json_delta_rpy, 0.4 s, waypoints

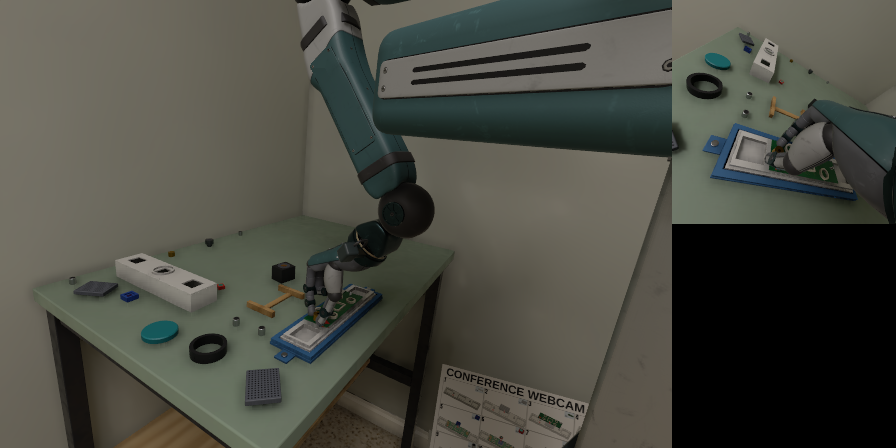R 325 111 837, 0 17 -99, 99 10 2, 8, tips 20 30 125, 16 60 125, 7 44 63. Base. Camera -107 387 1133, 79 -55 -26, -55 -83 8

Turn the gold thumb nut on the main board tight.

{"arm": {"position": {"x": -3.0, "y": 2.9, "z": -0.2}, "rotation": {"roll": -31.0, "pitch": -3.1, "yaw": 44.4}, "grip": 0.09, "thumb": {"thumb_x": -5.0, "thumb_y": 1.6, "thumb_z": -0.3}, "index": {"index_x": -0.3, "index_y": 0.4, "index_z": 0.1}, "middle": {"middle_x": -0.5, "middle_y": -0.5, "middle_z": 5.3}}}
